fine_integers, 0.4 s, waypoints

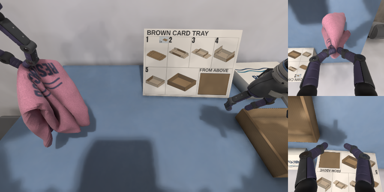R 369 -301 941, 26 1 -97, -2 100 0, 43, tips 0 -30 146, 0 30 147. L 341 245 1111, 19 1 -98, 0 100 1, 0, tips 0 10 144, 0 -6 142. Base. Head 0 45. Camera 116 0 1244, 70 0 -71, 0 -100 0
36864,-30056,94076,-246,28820,60,4318,0,-3022,14645,0,2956,14708,34119,24522,111065,68,29454,91,0,0,979,14365,0,-630,14249,0,0,0,24,7856

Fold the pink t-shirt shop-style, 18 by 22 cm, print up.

36873,-30059,94074,-245,28820,69,4320,0,-2987,14643,0,2918,14704,34118,24467,111088,162,29457,119,0,0,-1600,12815,0,2754,11905,2,-18,1,62,7850
